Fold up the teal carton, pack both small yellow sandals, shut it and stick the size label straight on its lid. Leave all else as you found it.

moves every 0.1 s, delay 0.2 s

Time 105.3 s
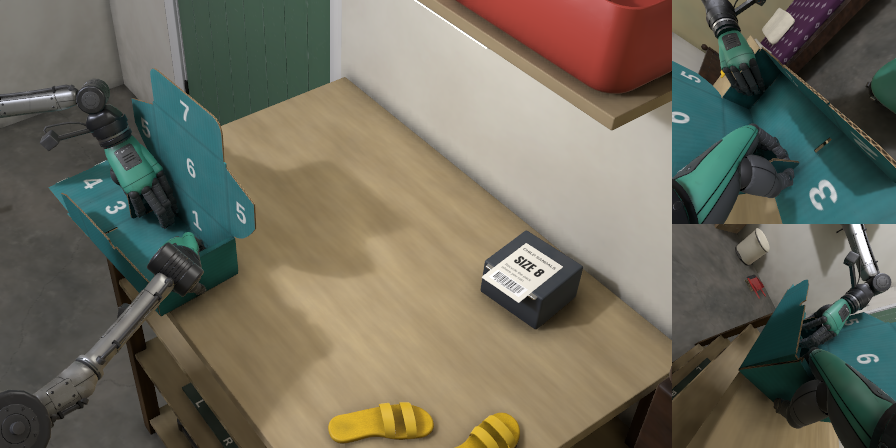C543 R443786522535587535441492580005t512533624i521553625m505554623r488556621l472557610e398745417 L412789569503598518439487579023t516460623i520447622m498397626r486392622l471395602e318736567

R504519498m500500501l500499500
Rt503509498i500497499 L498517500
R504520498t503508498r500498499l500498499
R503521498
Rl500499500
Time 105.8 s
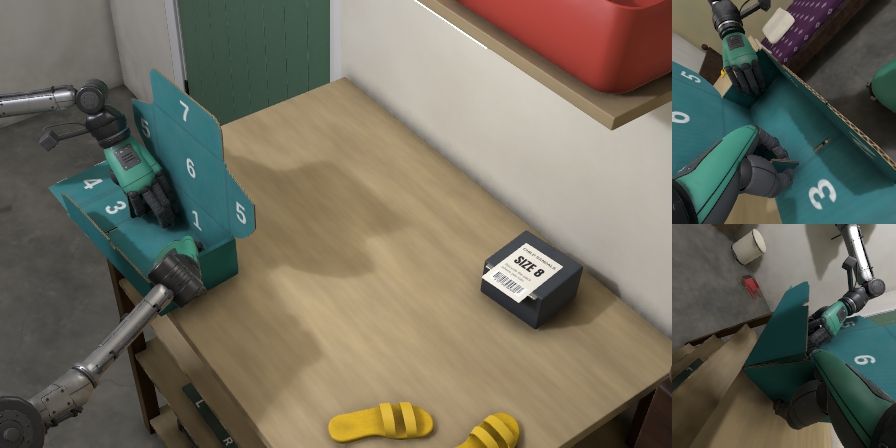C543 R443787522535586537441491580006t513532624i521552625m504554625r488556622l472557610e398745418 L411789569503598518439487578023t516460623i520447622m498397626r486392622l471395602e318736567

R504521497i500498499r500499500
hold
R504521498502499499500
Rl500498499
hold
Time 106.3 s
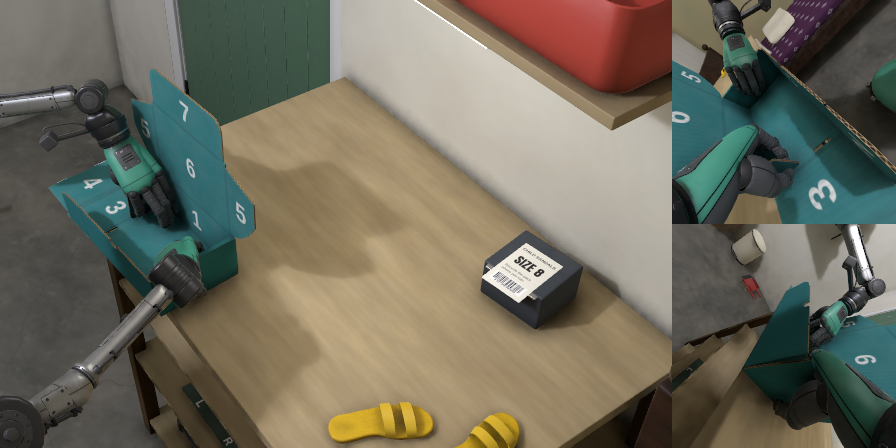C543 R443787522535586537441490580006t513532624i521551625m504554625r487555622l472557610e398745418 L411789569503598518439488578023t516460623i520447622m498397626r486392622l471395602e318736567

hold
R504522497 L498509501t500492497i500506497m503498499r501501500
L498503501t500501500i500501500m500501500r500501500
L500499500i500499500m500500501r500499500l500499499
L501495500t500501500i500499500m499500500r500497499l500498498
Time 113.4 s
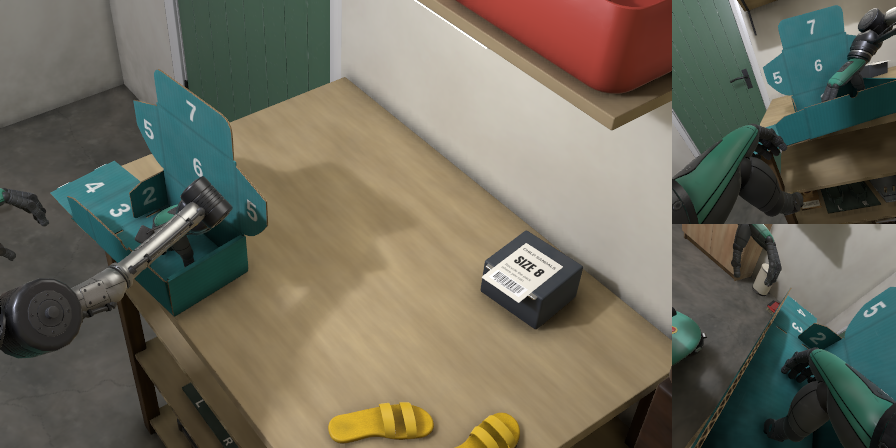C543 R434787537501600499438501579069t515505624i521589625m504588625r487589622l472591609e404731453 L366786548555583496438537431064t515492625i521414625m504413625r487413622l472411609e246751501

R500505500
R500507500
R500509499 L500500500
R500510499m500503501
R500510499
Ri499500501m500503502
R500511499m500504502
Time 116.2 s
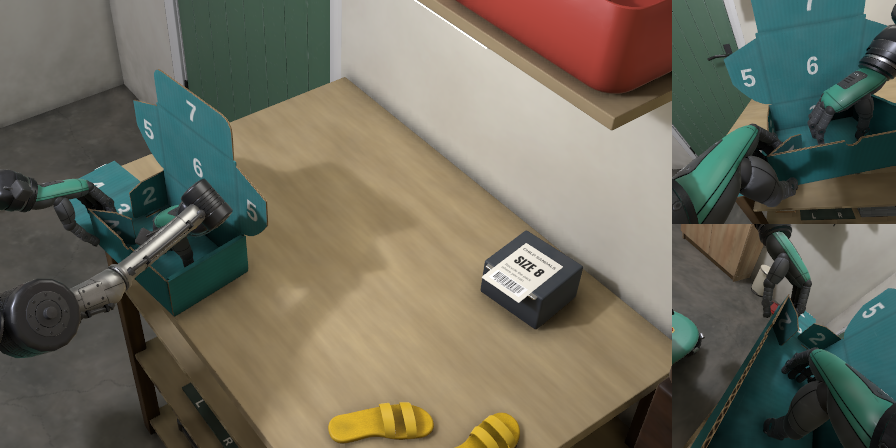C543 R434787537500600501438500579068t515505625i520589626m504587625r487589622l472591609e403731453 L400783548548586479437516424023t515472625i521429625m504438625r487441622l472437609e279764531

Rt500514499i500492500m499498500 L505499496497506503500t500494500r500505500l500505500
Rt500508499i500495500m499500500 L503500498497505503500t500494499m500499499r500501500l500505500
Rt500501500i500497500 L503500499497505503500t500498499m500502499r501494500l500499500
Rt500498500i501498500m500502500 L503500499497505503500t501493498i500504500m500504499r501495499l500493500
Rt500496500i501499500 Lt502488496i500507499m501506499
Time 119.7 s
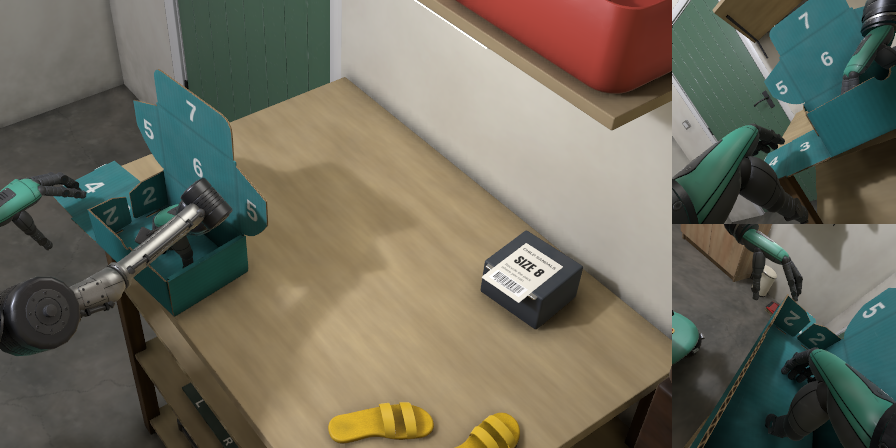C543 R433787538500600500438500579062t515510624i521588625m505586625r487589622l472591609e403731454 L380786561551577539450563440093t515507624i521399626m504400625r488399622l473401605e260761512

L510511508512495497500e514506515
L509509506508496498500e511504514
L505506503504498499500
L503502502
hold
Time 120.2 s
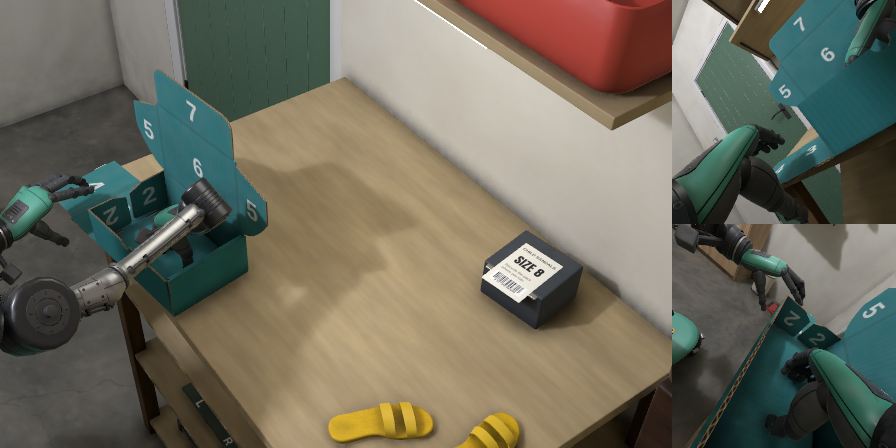C543 R433787538500600500438500579062t515510624i521588625m505586625r487589622l472591609e403731454 L384790565550565558458576451093t515507624i521399626m504400625r488399622l473401605e266763518

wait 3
L502501501
hold
L502502501
hold
hold
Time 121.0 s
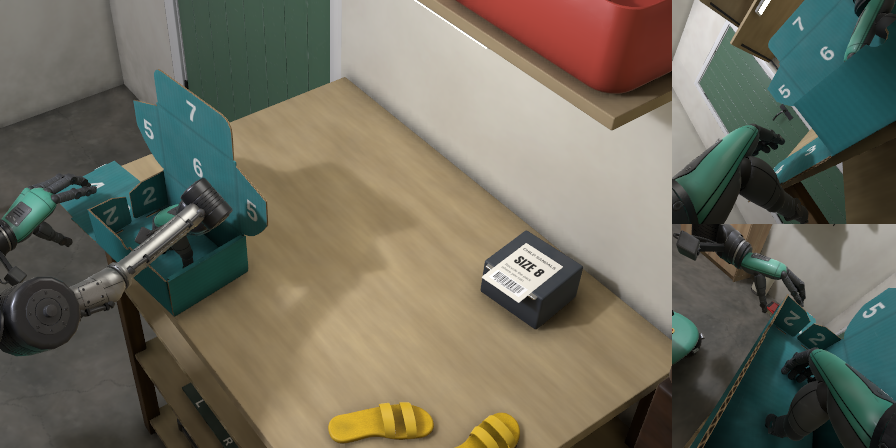C543 R433787538500600500438500579062t515510624i521588625m505586625r487589622l472591609e403731454 L384790566550564558458577451093t515507624i521399626m504400625r488399622l473401605e267763518

hold
L505500504e504501505
L510500508e508501511
L515499514e513502517
L517497517501500501500e515502515
L514490514503499503500e513502508
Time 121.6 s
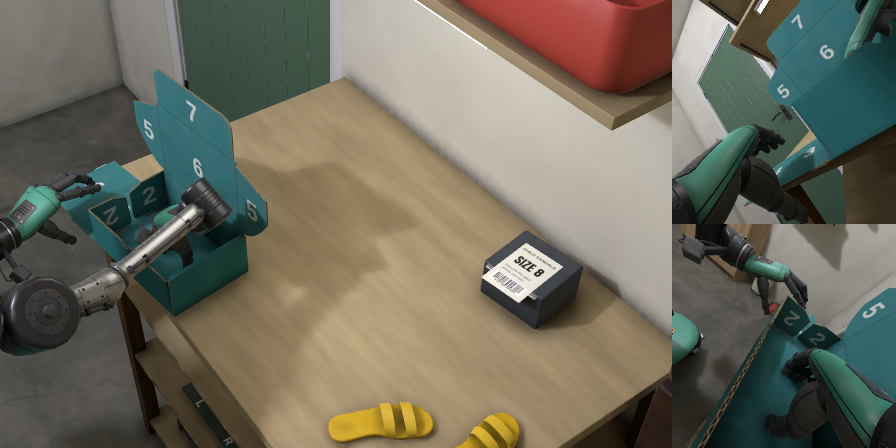C543 R433787538500600500438500579062t515510624i521588625m505587625r487589622l472591609e403731454 L387790567550564558458577451093t515507624i521399626m504400625r488399622l473401605e268763520

L510483509505499505500
L507477503508500508500
L508475499511500510500t501496501e506501506
L510475494513500512500t500494501e509501511
L512476491514500513500t500493502e512501508
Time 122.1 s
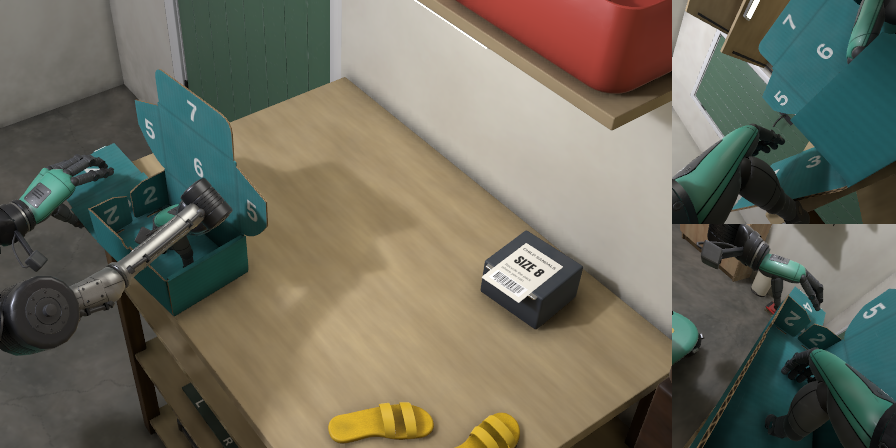C543 R434787538500600501438500579063t515510624i520588625m504587625r487589622l472591609e403731454 L392782572543562565450577459096t515512623i521399626m504400625r488399622l473401605e274764525

L515479488515500513500t500493502e516501502
L516481485514500513500t500493502e518501504
L512485484512500512500t500492502e515500508
L506488484510500509500t499492502e508500505
L497493484505500506500t500493501e499500498
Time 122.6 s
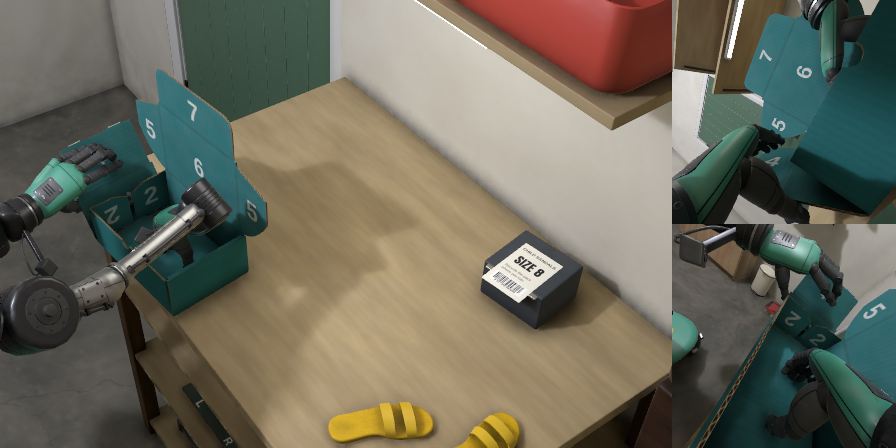C543 R434787538500600501439500579063t516510624i520588625m504587625r487589622l472591609e403731454 L397771565530553579434571478093t515508624i521399626m504400625r488399622l473401605e281764528

L490496485500499503500
L486498491493498501500t501498500
L487497498488496500500e493500496
L489497503484495501500t500504499e498500503
L491497506482495501500t500505499e501500502
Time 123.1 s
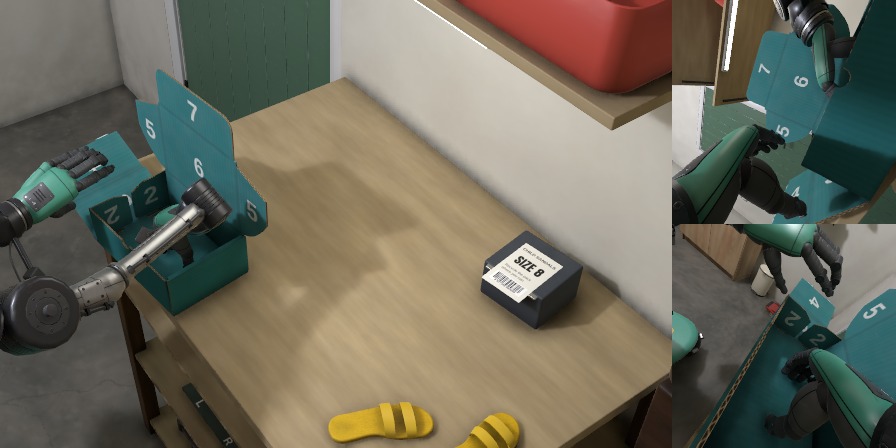C543 R434787538500600501439500579063t516510624i520588625m504587625r487589622l472591609e403731454 L392768560525557578431567473087t515502625i521399626m504400625r488399622l473401605e278764526

L491496507481494501500e502500502
L490496508481494501500e503499506
L490496509482496501500e501500506
L490496512482498500500
L489497515482501499500
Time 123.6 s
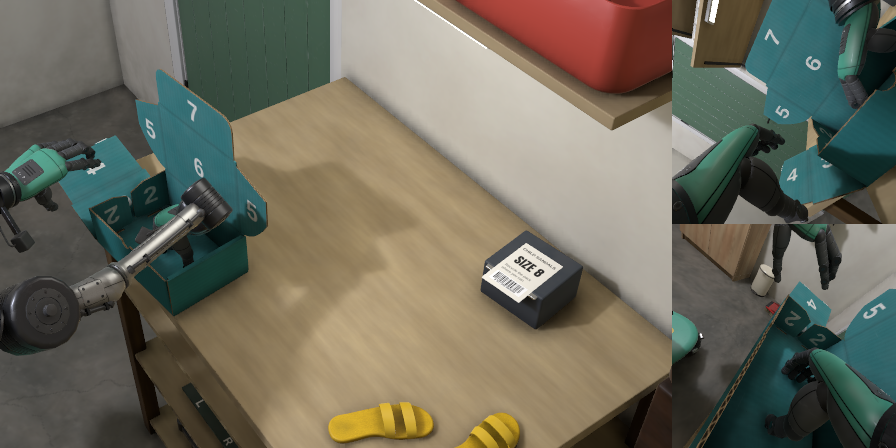C543 R434787538500600501439500579063t516510624i520588625m504587625r487589622l472591609e403731454 L386767562518580557433553447092t515506624i521400626m504400625r488399622l473401605e279764528

L488497519482504498500
L488497522482506497500
L488497523482507497500
L488497523482507497500
L488497522482507497500
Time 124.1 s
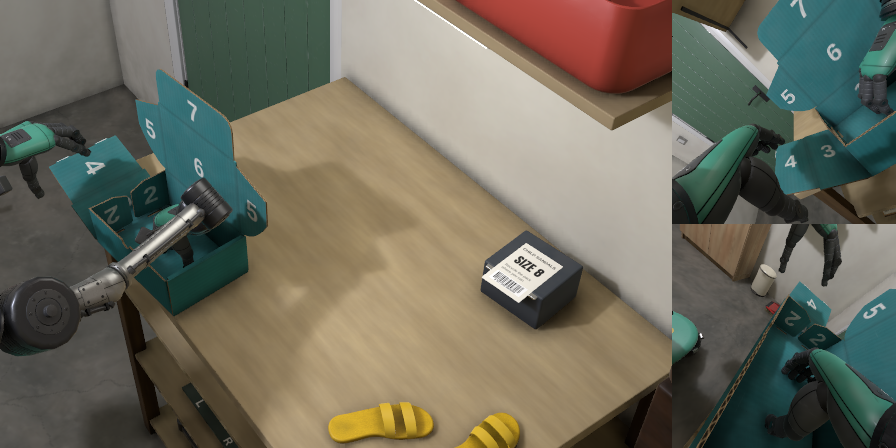C543 R434787538500600501439500579063t516510624i520588625m504587625r487589622l472591609e403731454 L380766569523592531431538438092t515506624i521400626m504400625r488399622l473401605e275763531

L489498522482507496500
L489498522482507496500
L489500522482506496500e487490519
L490502521483505495500e489491515
L491506519483503494500e491495506
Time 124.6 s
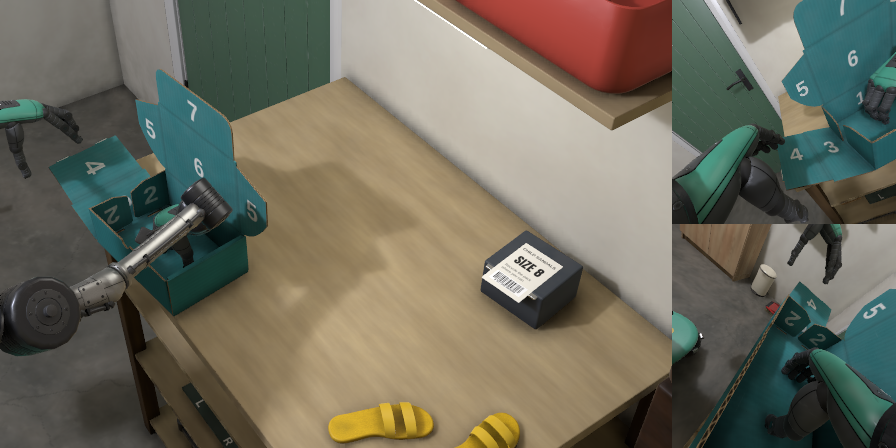C543 R434787538500600501439500579063t516510624i520588625m504587625r487589622l472591609e403731454 L373765581531595494425521437092t515506624i521400626m504400625r488399622l473401605e267758543

L492510517482500492500
L492513517482498491500
L493515516483498491500
L493515516483498492500
L493514515484498492500
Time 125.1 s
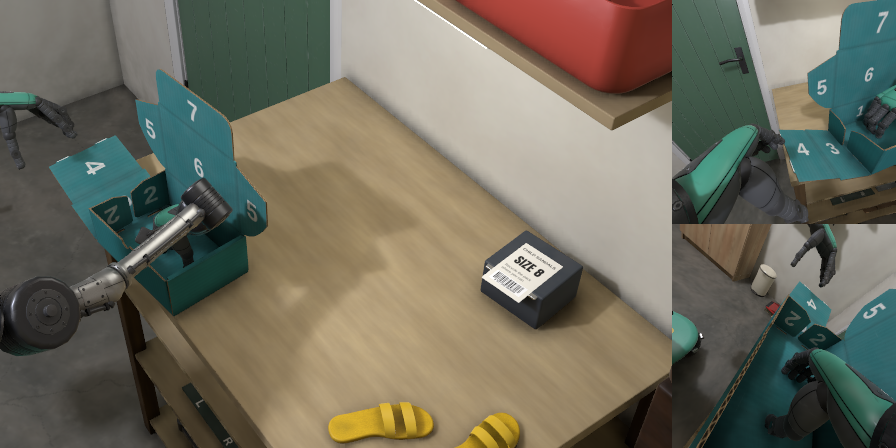C543 R434787538500600501439500579063t516510624i520588625m504587625r487589622l472591609e403731454 L369769589544583466427511433092t515506624i521400626m504400625r488399622l473400605e264757543

L495511512487498493500
L497508508491499495500
L499504505496499498500
hold
hold
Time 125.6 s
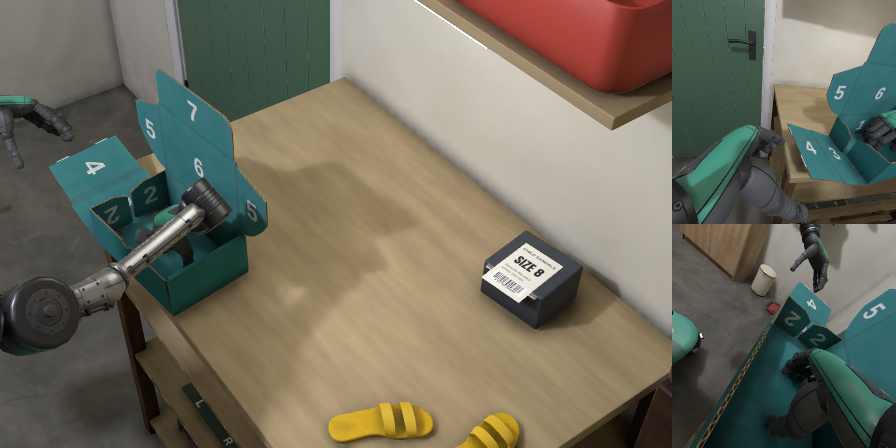C543 R434787538500600501439500579063t516510624i520588625m504587625r487589622l472591609e403731454 L366773593553570452429505429092t515506624i521400626m504400625r488399622l473401605e265758542

hold
R500504497 L503503500
R501496496 L504506499
R504494496 L505510498500501501500
R507496496t500498500 L505512497
R507500496 L506513497500501500500
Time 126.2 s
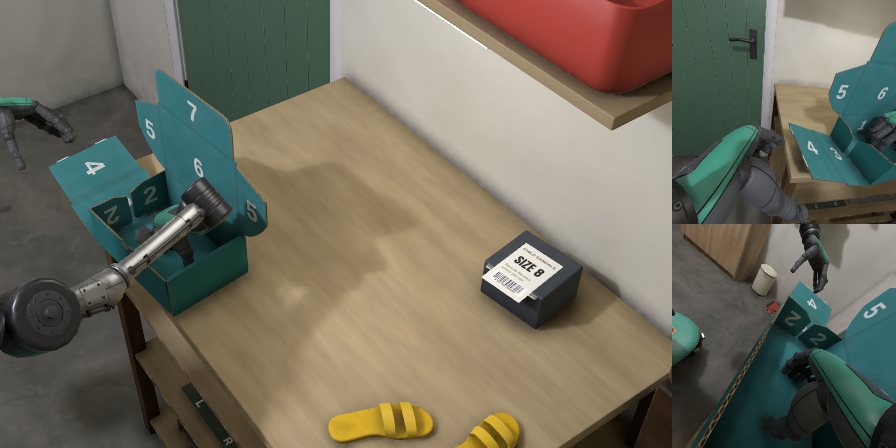C543 R434786537500600499438501579066t515507624i521588626m504588625r487589622l472591609e404731453 L367775593553570452430505429092t515506624i521400626m504400625r488399622l473401605e265758542

R504503497 L506513497
R502504499 L505511498
R501504500 L503507499
R500502500
L500501500
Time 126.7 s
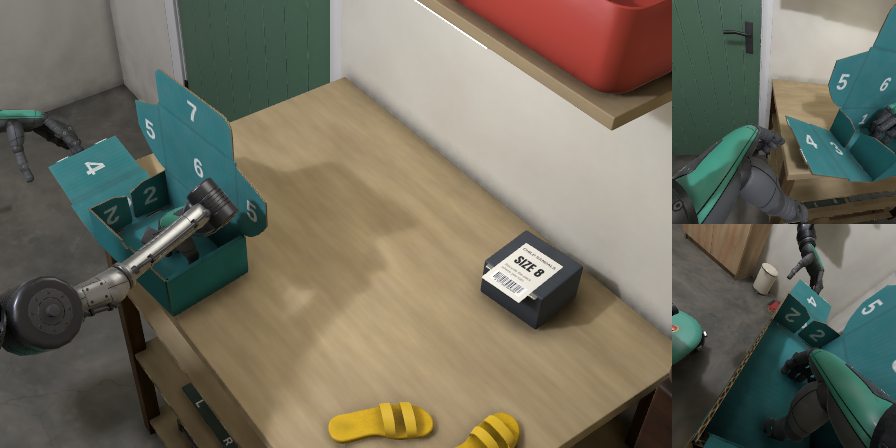C543 R436787536501600499438502579068t515506624i521588626m504588625r487589622l472591609e404730454 L370781592552570452429505430092t515506624i521400626m504400625r488399622l473401605e267759541

Rm499501500 L500501500
hold
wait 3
L499499499
hold
hold
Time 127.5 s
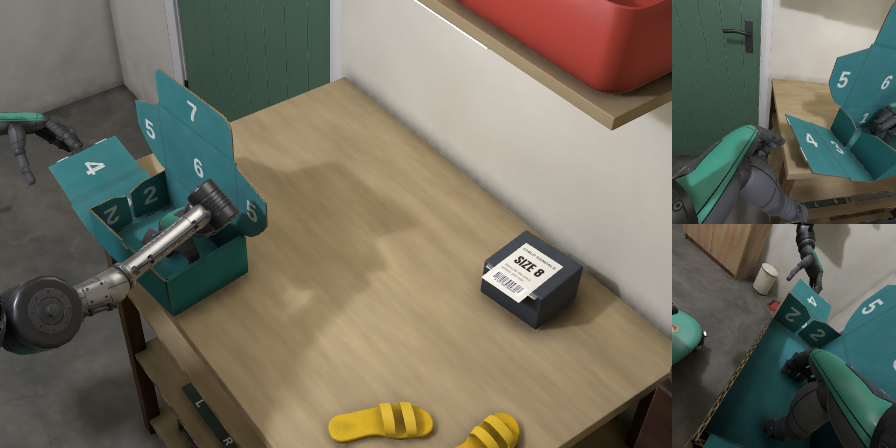C543 R436787536501600499438501579068t515505624i521588626m504588625r487589622l472591609e404730453 L370782592552571452429505430092t515506624i521400626m504400625r488399622l473401605e267759541

hold
R500502500i499500499 L500500500499501500500
R500505500m499501501
R500507500 L500500501500500500500
R500509499m499502501
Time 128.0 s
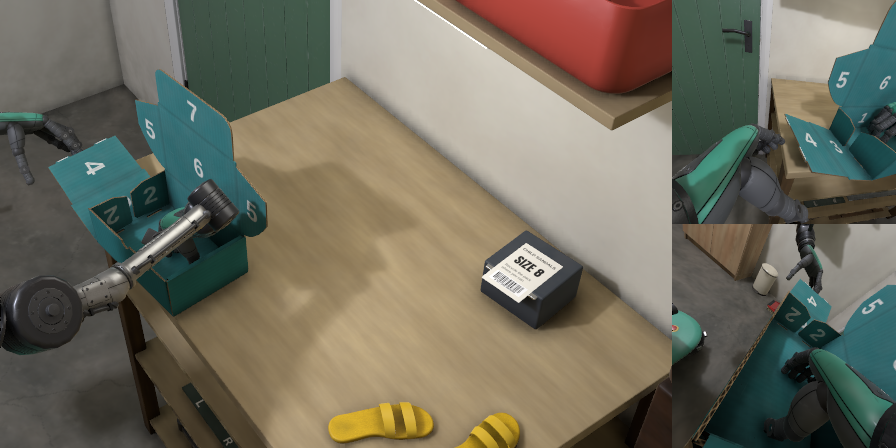C543 R436787536501600499438501579068t515505624i521588625m504588625r487589622l472591609e404730454 L370781591552570451428504431092t515506624i521400626m504400625r488399622l473401605e267759541

R500510499i501500500
R500511499i501500501m499503502
Rm499504502
R501512498i501501501
Rm499505502
L502501501
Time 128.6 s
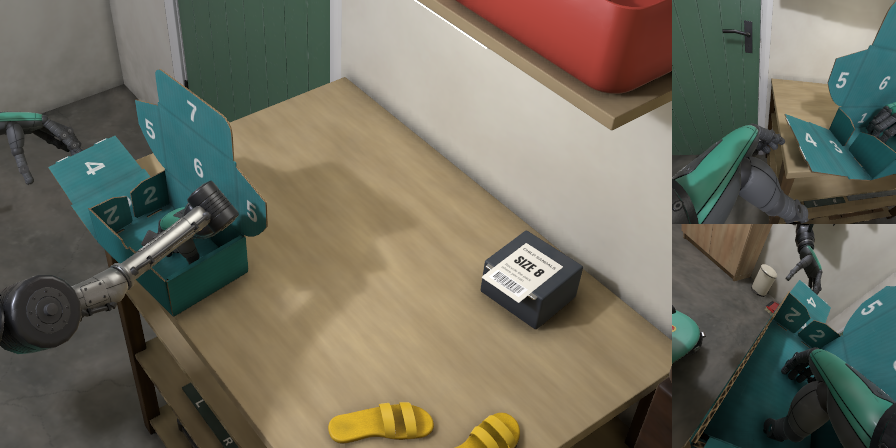C543 R436787536500600501438500579067t515505624i521588625m504587625r487589622l472591609e404730454 L370781591552570451428505430092t515506624i521400626m504400625r488399622l473401605e267759541

Rm499505502
Rt499499500 Lt500496500i500501499m500503500r500502500l500503501
Ri501501500m498506502 L506500503t500491500i500507499m500509500r500508500l500507503
Rt499499501 L512500503501499499500t500487500i500511499m500512500r500511500l500511504
L519501497t500488500i500512500m500512500r500511500l499506502
Ri501502500m498507502 L524500489501499499500t500496500i500503500m500501500r500507500l499501500
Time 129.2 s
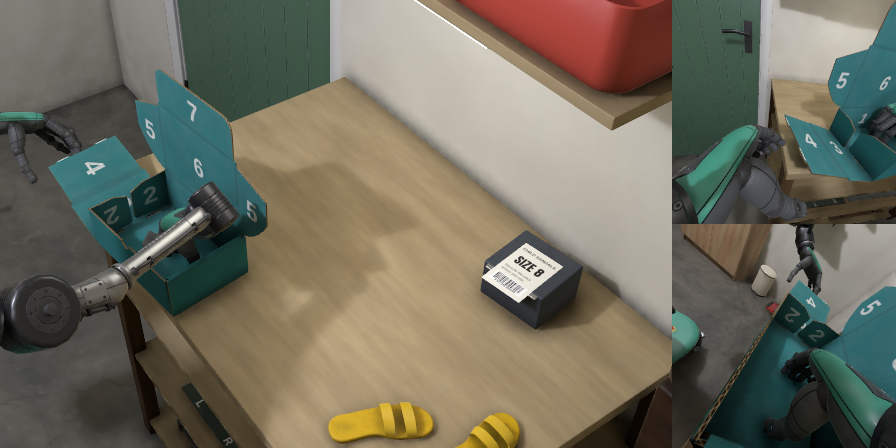C543 R436787536500600501438499579067t516505624i521588626m505587625r487589622l472591609e404730454 L371781592552570451428505430079t515500624i521405625m504406625r488405622l473408608e267759541

R500513498t498499500i500502500 L526496481504500500500t501482499i500510500m500505500r500507500l499500499
Rm498508502 L526492477507501502500t500497500i500505500r500503500l499499499
L525486475510503504500t501486499i500509500m500506500r500503500l499499499
Rm498509502 L525482475513504504500t499506500i501499500m500502500
Rt499499499 L524481477516504504500
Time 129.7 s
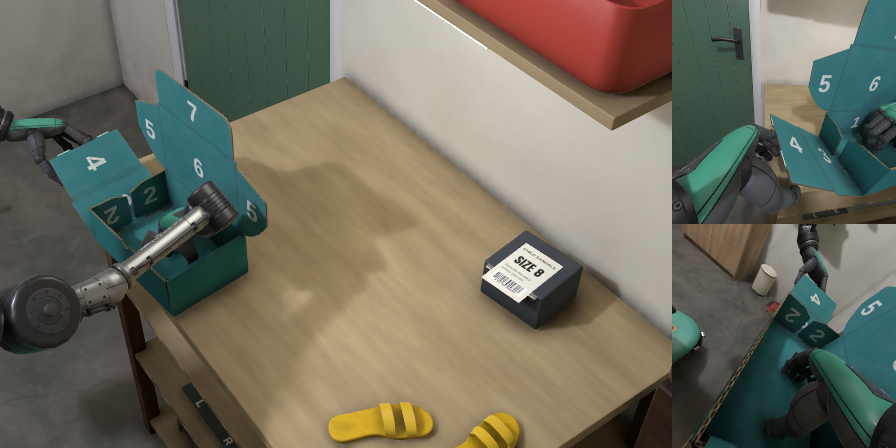C543 R436787536501600501438500579067t515506625i521589626m504587625r487589622l472591609e404730454 L382779584552574457428510431052t516484624i521418625m504416625r488416622l473418611e272761540

L522481478518503504500
Rm498510501 L521482480519504504500t500503500i500498500
Rt499498500 L520485481518505505500l499496498
L518488486517507505500
Rm498510502 L516491489516510505500e514498509
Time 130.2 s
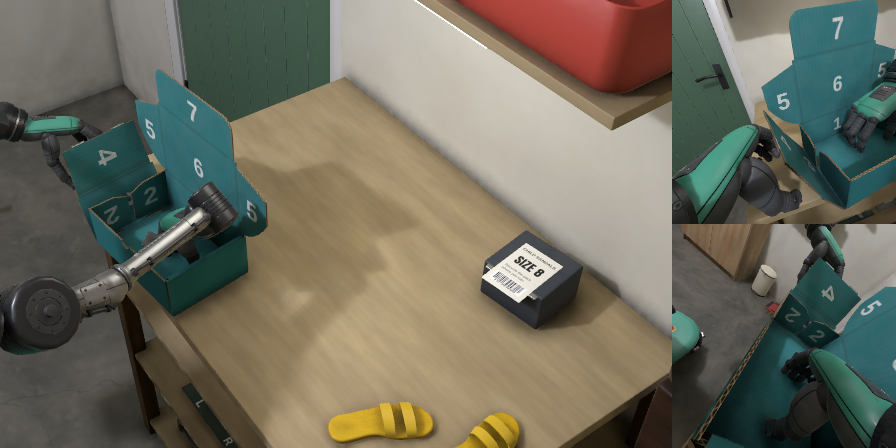C543 R436787536500600501438499579068t515506624i521589626m504588625r487589622l472591609e404730454 L394769571542589481422525443057t515489624i521417625m504417625r488417622l473418611e280762540

L515494490516511505500e513496511
L516495490515511505500
Ri500501500 L516495491515511505500
L515495492515511505500i500500501
Rm499503502 L514498492515512504500
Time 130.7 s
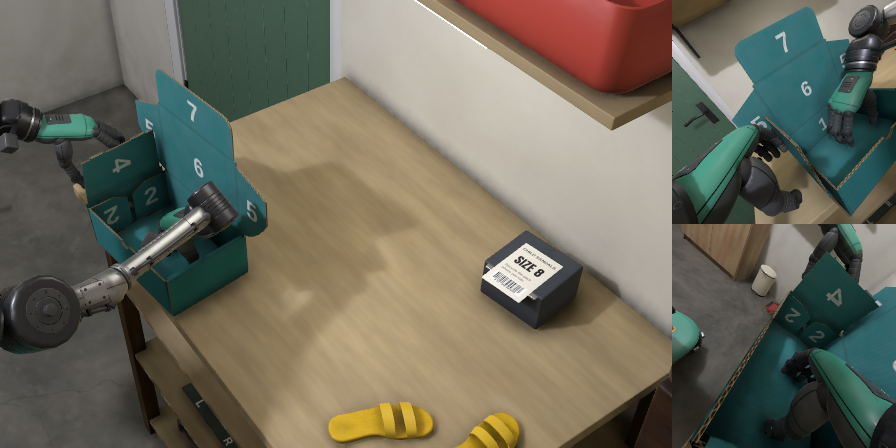C543 R436787536500600501438499579072t515504624i521590626m503593625r487589622l472591609e404730454 L401765566532595500411531467057t515489624i521417625m504417625r488417622l473418611e287760546

Ri500499500m499500502 L513501493514513503500
Rt498500500m500498502 L512503494514514503500i501499500
Rm500496502 L512504494514514503500i502497500
Rt498501500m500494502 L512505494514514503500
Rt498502500m500493501 L512506494513514503500i502495500
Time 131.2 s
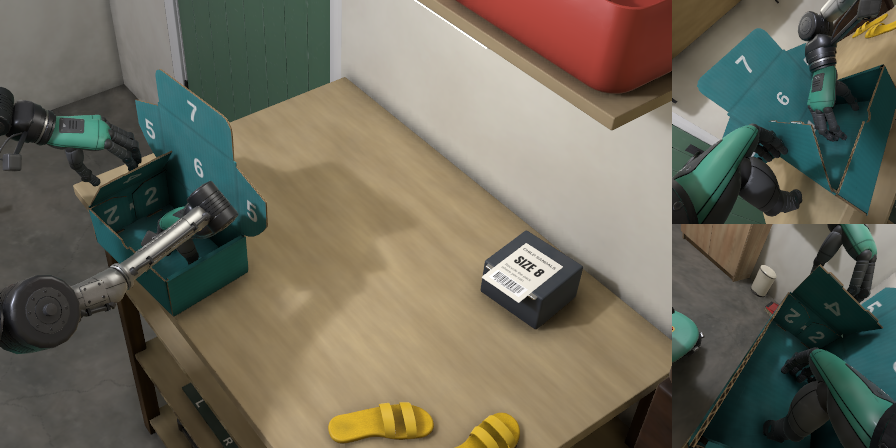C543 R436787536500600501438499579074t515503624i521589626m503596625r487589622l472591609e404730454 L406765564529594519405530496055t515489624i520421626m504417625r488417622l473418611e291756553

Rm500492501 L511507496512515503500
Rt498503500m500490501 L510508498512515503500i502495499
Rm500489501 L510510499511516503500
Rt498504500m500488501 L509512500511516503500i501496500
Rm501487501 L508512501510517503500i501497500
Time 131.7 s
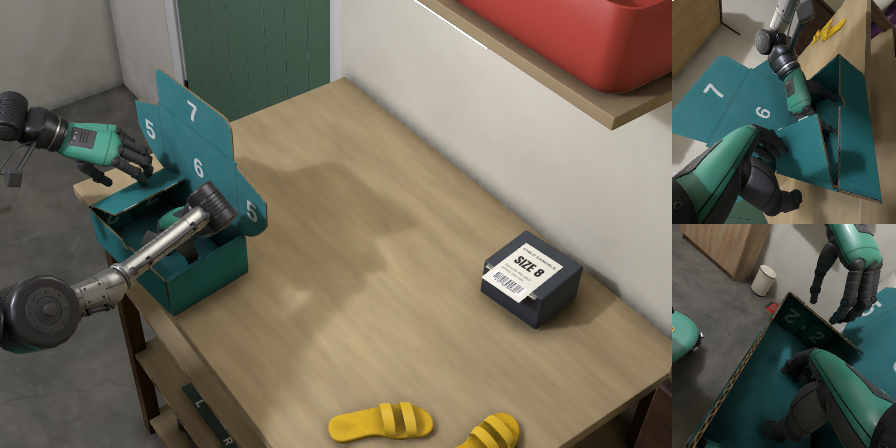C543 R436787537500600501438499579074t515503624i521588626m503595625r487589622l472591609e404730454 L410768562531589532407523527057t515489624i522417625m504417625r488417622l473418611e293752559

Rt499505500m501486501 L508512501510517503500
Rm501484501 L508513502507516505500
Rm501483500 L508513502503516507500i500500501
Rm500483500 L507513503498516509500
Rt500504500m500483500 L506514504496516510500i500502500
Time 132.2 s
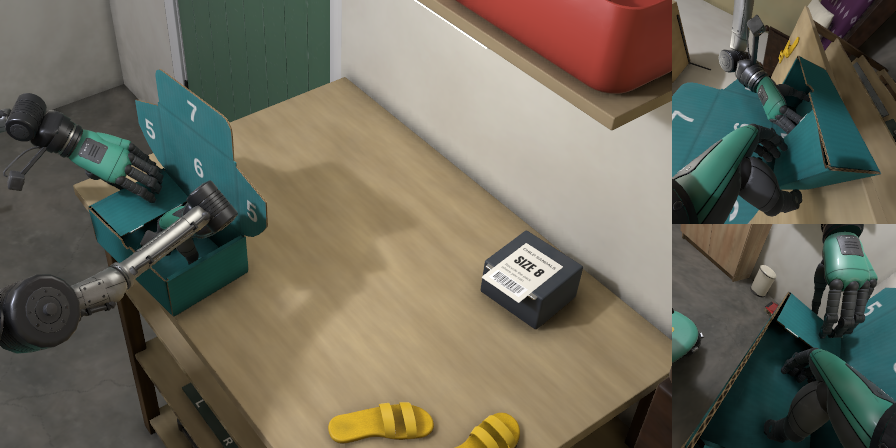C543 R436787537500600502438499579071t514504624i521588626m504593625r487589622l472591609e404730454 L414773563535587535418511556058t515489624i522414625m504417625r488417622l473418611e296746566

Rm500486500 L506515503495514510500i500503500
L506516502496511509500
Rm500490500 L506518501498507507500i500502500
Rm501492500 L505519500500503505500i500502500
Rm501494500 L503518500502500504500i500502500
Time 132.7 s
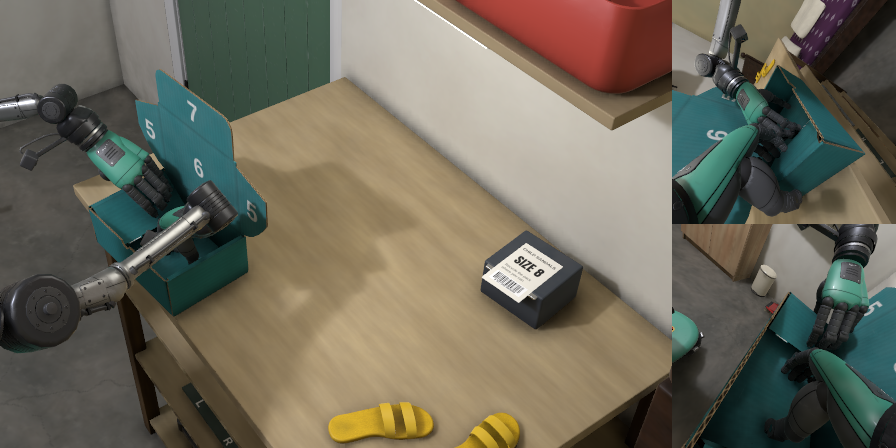C543 R436787537500600501438499579066t514505624i521589625m504584625r487589622l472591609e404730454 L416780563528593522430504572057t515489624i521416625m504417625r488417622l473418611e304741569

R502512496i499499500m500496501 L502512500i500502500
Rt500502501m500498501 L502507501
R501513496t501502501i499498500m500499501
Rm500500501 Li500502500
Rt501501500m500502501
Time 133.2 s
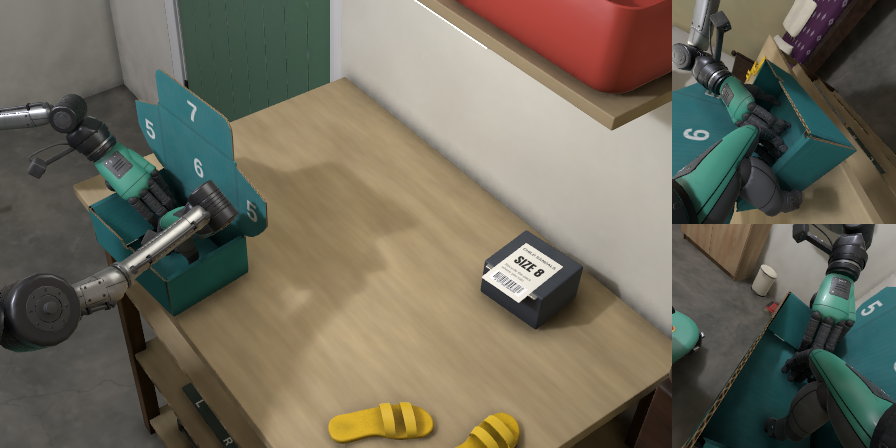C543 R436787537500600501438500579065t514506624i521590625m504582625r487589622l472591609e404730454 L416786563525594523431500572057t515489624i521417625m504417625r488417622l473418611e307742567

Rm500503501 Lt500497500i500501500m500503500r500503500l499494498
Ri500497500m500504501 L501501501500500501500t500495500m500505500r500505500l499496498
Rt501500500m500505501 L500501502501500501500t500495500m500505500r500505500l499497498
Rm500506501 L500502503t500501500m500505500r500505500
Rt501499501m500507502 L499502503501500501500t500495500i500504500m500502500l499501498
Ri499495501m500508502 L499501503t500493499l499505498
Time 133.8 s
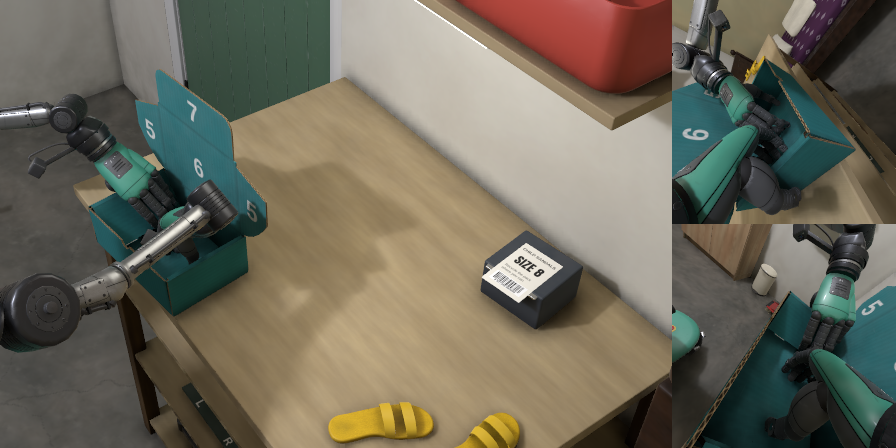C543 R436787536501600500438500579065t514507624i521590625m504583624r487589622l472591609e404730454 L416786563524594524431499572051t515486624i521417625m504421626r488423622l473417611e307742567

Rt502498501m500509502 L499501503500499501500t500493499i500505500m500502499r500502500l500506498
Rt502497500m500510502 L500501503500499501500t500494499i500505500m500503499r500502500l500505499
Ri500495500m499510501 L500501503t500495500i500506500m500504500r500502500
Rt502496499m499511501 L500500503501500501500t501494500i500506500m500504500r500502500l500502500
Ri499494500m499512501 Lt501493499i500507499m500505499r500503500l500502500
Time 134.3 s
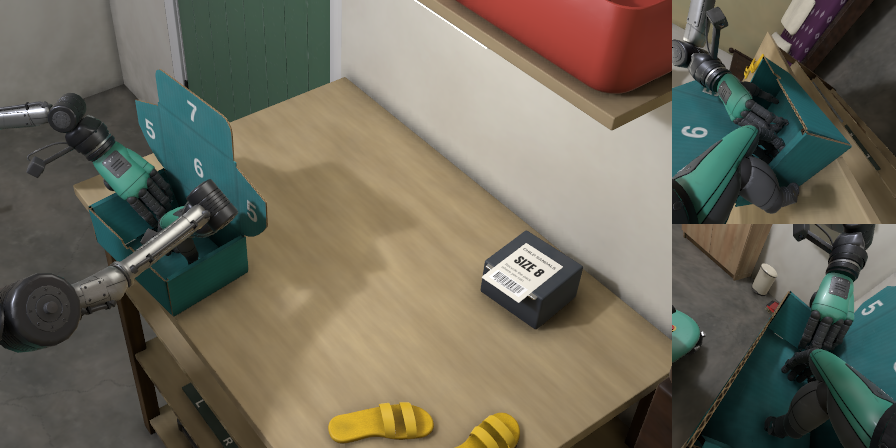C543 R436787536501600500438500579065t515507625i521590626m504584625r487589622l472591609e404730454 L415786564523594525430498572043t515480624i521421625m504423625r488426622l473424609e307741567

Rt502495499 L500500502501500501500t501492499i500508499m500506499r500503500l500503500
Rm499510502 Lt500491498i500508499m500506499r500503500l500504500
Rt501497500m500510502 L501500501501499501500t500490498i499507499r500503500
Ri500494500 L501499501t500489498i499507499m500504500r500503500l500503500
L501499501t501488497i500506499m500504499r500503500l500503500
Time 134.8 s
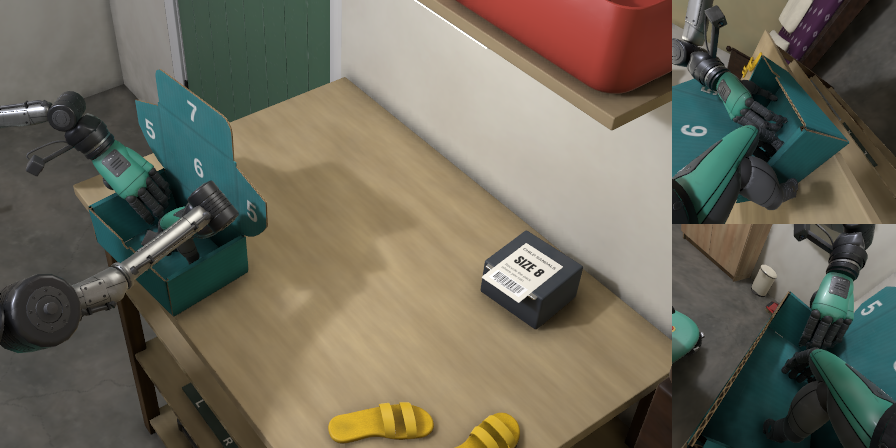C543 R436787536500600501438499579070t516504624i520589625m504589625r487589622l472591609e404730454 L414786565521594527430496571029t515474623i521429625m504430625r488431622l473429609e306741568

L501499501t501486497i500507499m500505499r500503500l500503500
Rt499499501 L501499501t500485496i500507499m500505499r500503500l500503500
Ri500497501 Lt500484495i500508498m500505499
Ri500498501m499508502 L501499501t500483495i500509498m501506499r500503500l500502500
Rt498499500i500499501 Lt501482495i500510498r500504499l500502500
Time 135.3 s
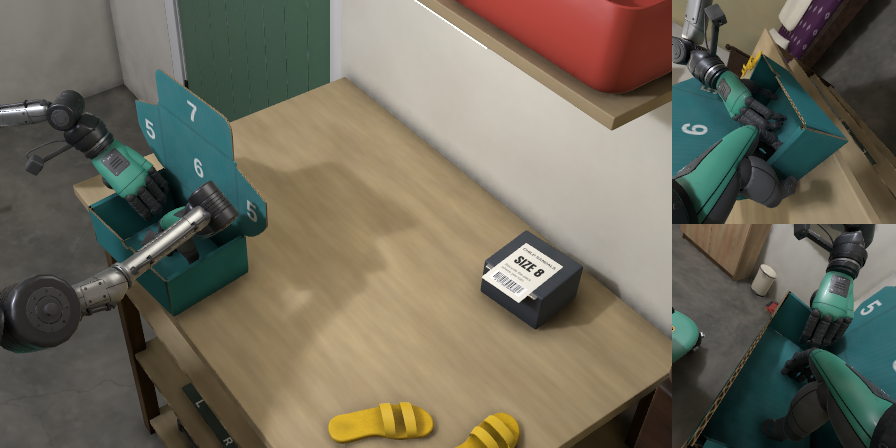C543 R436787536501600501438500579068t516504625i521586625m504589625r487589622l472591609e404730454 L414786566521594527430495571023t516471623i521432625m504433625r488434622l473433609e306741568

Ri501500500 L500499501t501480494m500507499r500504498
R500513497t498499499 Lt501478493i499511497m500507498r500504498l500502500
Ri501501500 L500500501500500501500t501477492i499512497m500508498r500503499l500502500
Lt501476491i499513496m500509497l500502500
Rt498499500i500501500m498506502 L500499501t501475491i500514496
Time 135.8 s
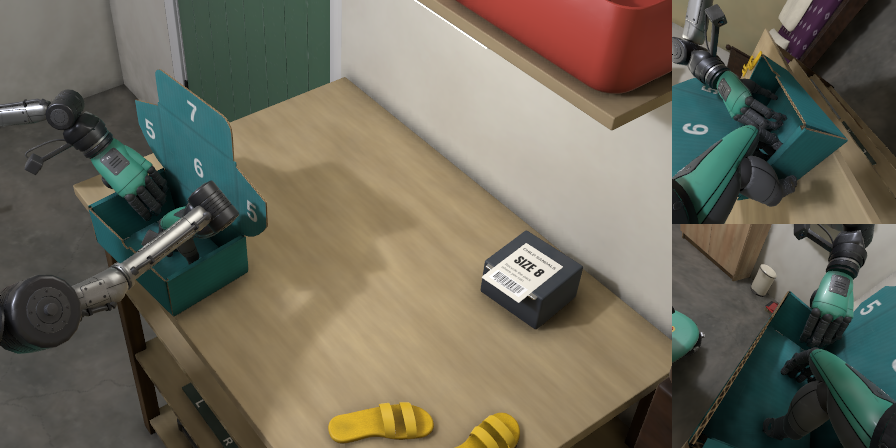C543 R436787536500600501438499579069t515505624i521587626m504590625r487589622l472591609e404730454 L414785566521594527430495571021t516470624i521433625m504434625r487436621l473436609e306741568

Rt498499500 Lt501474490m501510497
Ri500501500m498505502 Lt501473489i500515495l500501500
Lt501472488i499516495m501511496r501504499
Ri501502500m499504502 Lt501471488l500501500
L500499501498500498500
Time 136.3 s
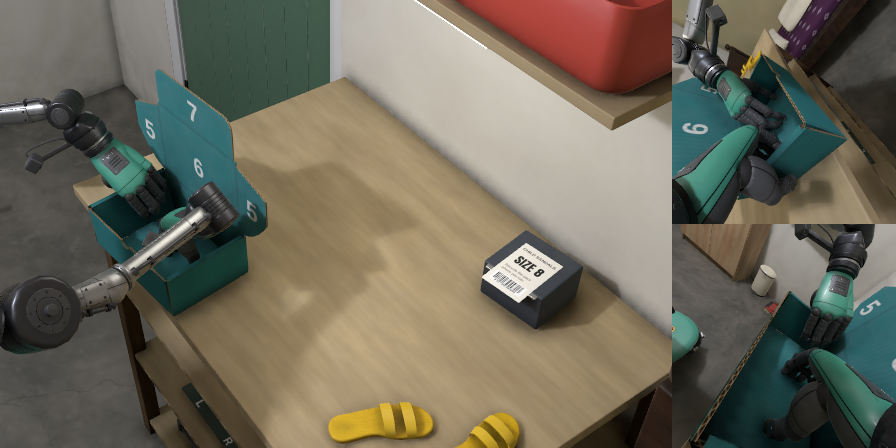C543 R436787536500600501438499579069t515504624i521587626m504590625r487589622l472591609e404730454 L413785566521594527430495571017t516468623i521436625m504436625r488437621l473438609e306741568

Ri500502500 L500499502496500496500t501472488i500513496m500509497r500503499l500501500
Rt498500500 L499499502495500495500t501473488i500513496m500509497r500503499l500502500
Rt498501500 L499498502494500495500r500504499
L499498502494500495500t501476489m500508497l500502500
L498497504494500495500t502476489r500504499
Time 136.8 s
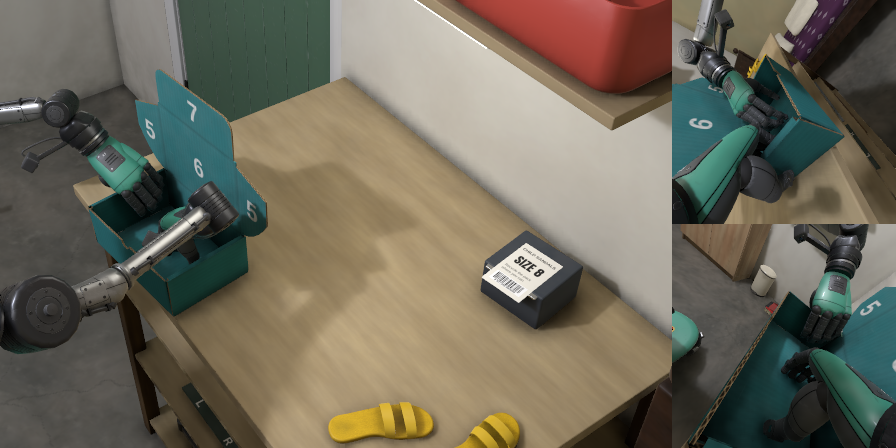C543 R436787536500600501438499579070t515504624i521589626m504589625r487589622l472591609e404730454 L412786567525594522430502571005t515461622i521442623m504441624r488440621l472439609e303742569

Rm498504502 L497497505495500495500m500508497
Rt498501500 L497498506495499495500t502476489i499511496m501509497l501504499
Lr500506498
Rm499502502 L500497504498499498500t502476489m501510496
Rm499501502
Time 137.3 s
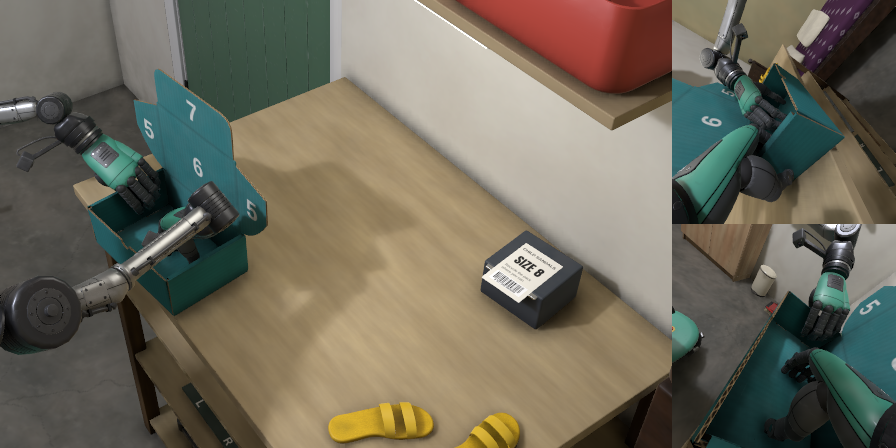C543 R436787536500600501438499579070t514506624i521589626m504592625r487589622l472591609e404730454 L411786568533593513431515571004t515461622i521442624m505441625r488439621l473437610e299743568

Rm499500501
Rt500499500
Rm499499501
Rt501499500i500499500 L500498503t501478491i499510497m500508497r501506498
Rm499498502 L500501503502499498500t500484494i500506498m499507497r501505498
L500506503504499497500t500488496i500504499l501504499
Rm499498502 L501511503507500495500t499490497i500503499m500506498r500504499
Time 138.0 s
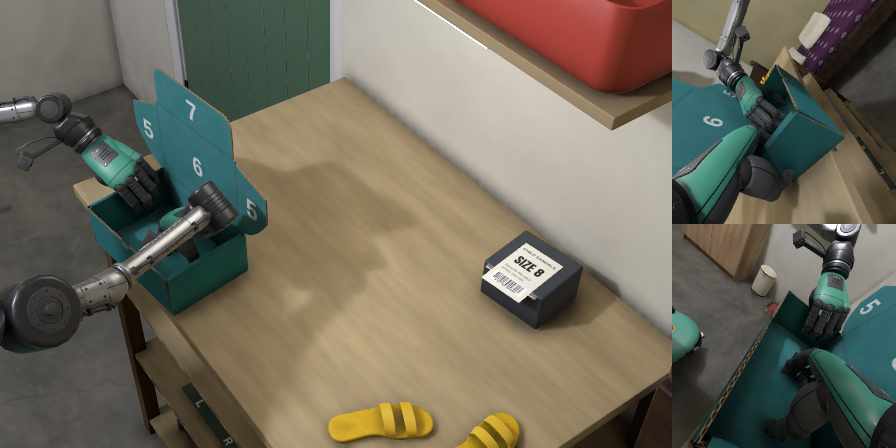C543 R436787536500600501438499578070t514505624i521589626m504591625r487589622l472591609e404730454 L411786568534593512431515571004t515461623i521442624m505441626r487439621l473437610e299743568

Rm499497501 L501515503510501493500t499492498i500502499m501505498
Rt502500500m500497501 L501518504510501493500t500493498i500501499m501504498r500503499l501503499
R501513497i500500499 L500518503508501495500t501494498
Rt503500500m500496501 L500517503506500498500i500500501m500503499
R502514497 L500519504504500499500t502493498i500502500r500501500l499500500
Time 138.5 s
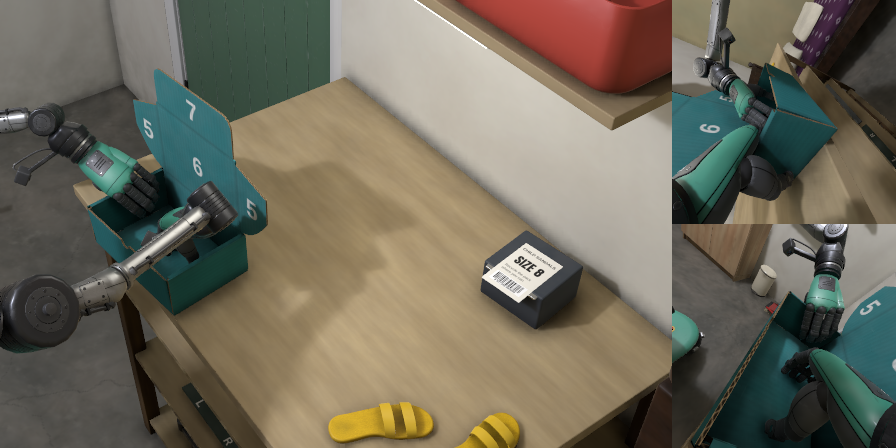C543 R436787536501600501438499578070t513505624i521588626m503590625r487589622l472591609e404730454 L412788568544587524434513574006t514462624i521442624m504442625r487440621l473439609e295745567

Rm501496502 L499520504l499499500
Rt504500501i500500501m501495502 L499519504l500499500
L499520504t501493498
L499521504
Rm501494501
